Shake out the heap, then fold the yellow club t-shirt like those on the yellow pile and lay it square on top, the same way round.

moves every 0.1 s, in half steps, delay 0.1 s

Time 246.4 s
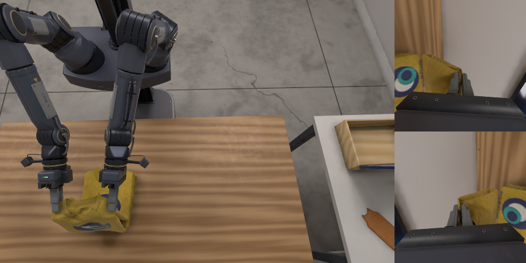C568 R403708265504541409500591541008e386626370 L445708266492541409500409459008e468629373

R501510481 L501512481
R500512488 L502512487
R500514496 L501514497
R501516502 L499514503
R501518506 L499518507
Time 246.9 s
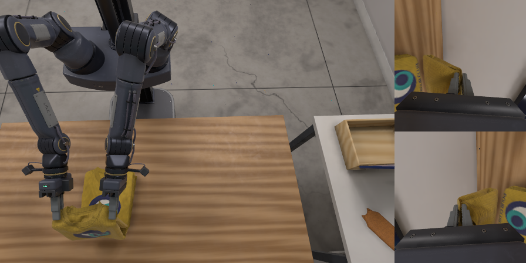C568 R403711260504541409500591541008e386630366 L445711260492541409501409459008e468634369

R500520509 L500520509
R500520512 L501522511
R499520514 L500520513
R500516521e503504496 L500516521
R502514529e503500501 L499512528497500499500
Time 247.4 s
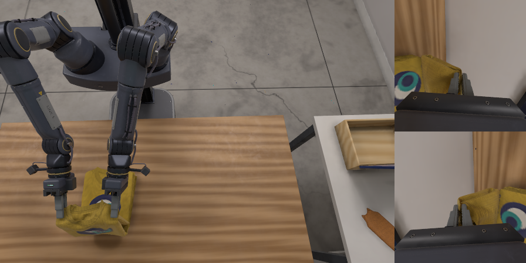C568 R403717262504541409500591541008e385632364 L445717262492541409500409459008e468636367

R502510538497500499500e499498503 L501510536
R501510543e497496504 L501510540
R500512546e499496503 L502512545e513496502
R501512543 L500514541498500501500
R501516538498500501500 L501516538497500499500
